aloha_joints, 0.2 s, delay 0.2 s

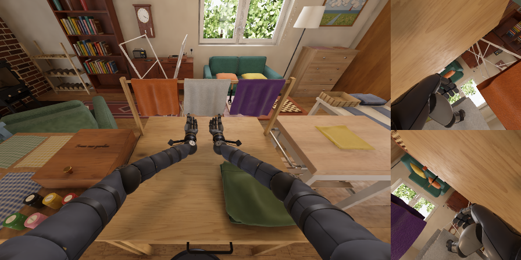R joints 51 16 -70 56 -51 -40 -68, 790 -143 962, 81 0 59, 59 0 -81, 40, tips 15 19 124, 21 74 125, 4 74 126, -12 75 122, -28 77 109. L joints 56 4 -78 49 -45 -47 -69, 783 40 972, 81 0 59, -59 1 81, 39, tips 15 -20 124, 21 -74 125, 4 -74 125, -12 -75 122, -27 -77 110. Torso joints 719. Base. Head 0 41. Camera 134 0 1438, 75 0 -66, 0 -100 0
[0.976, 0.065, -1.368, 0.849, -0.792, -0.822, -1.207, 0.41, 0.015, -0.020, 0.124, 0.021, -0.074, 0.125, 0.004, -0.074, 0.125, -0.012, -0.075, 0.122, -0.027, -0.077, 0.110, 0.893, 0.272, -1.217, 0.969, -0.898, -0.693, -1.193, 0.41, 0.015, 0.019, 0.124, 0.021, 0.074, 0.125, 0.004, 0.074, 0.126, -0.012, 0.075, 0.122, -0.028, 0.077, 0.109, 0.719, 0.000, 0.000, 0.000, 0.000, 0.722]

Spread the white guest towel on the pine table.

[1.011, 0.102, -1.381, 0.934, -0.707, -0.851, -1.276, 0.41, 0.015, -0.020, 0.124, 0.021, -0.074, 0.125, 0.004, -0.074, 0.125, -0.012, -0.074, 0.122, -0.027, -0.077, 0.110, 0.910, 0.302, -1.202, 1.043, -0.817, -0.705, -1.286, 0.41, 0.015, 0.020, 0.125, 0.021, 0.075, 0.126, 0.004, 0.074, 0.126, -0.012, 0.074, 0.122, -0.028, 0.077, 0.109, 0.717, 0.000, 0.000, 0.000, 0.000, 0.722]
